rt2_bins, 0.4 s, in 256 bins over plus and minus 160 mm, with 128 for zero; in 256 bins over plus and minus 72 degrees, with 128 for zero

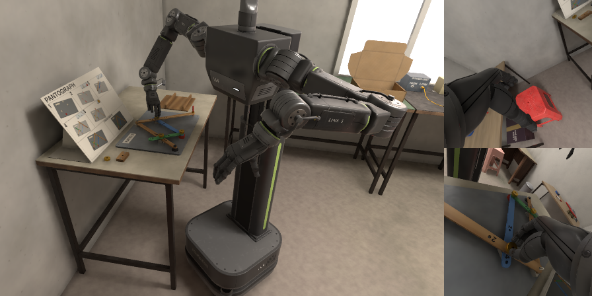R 181 -456 58, -1 0 -100, 28 96 -1, 11, tips 12 27 104, 20 52 105, 5 50 104, -8 34 56, -18 33 50. L 397 372 278, 0 0 -100, -87 50 0, 81, tips 13 10 103, 18 -89 104, 3 -90 105, -11 -90 102, -24 -88 86. Base. Camera 804 773 699, -56 -64 -52, -77 63 6

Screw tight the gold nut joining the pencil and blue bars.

0 128 129 133 129 128 82 214 128 128 128 128 128 128 128 129 129 128 128 128 128 128 128 128 128 128 128 128 128 0 128 128 128 128 128 128 128 128 128 128 128 128 128 128 128 128 128 128
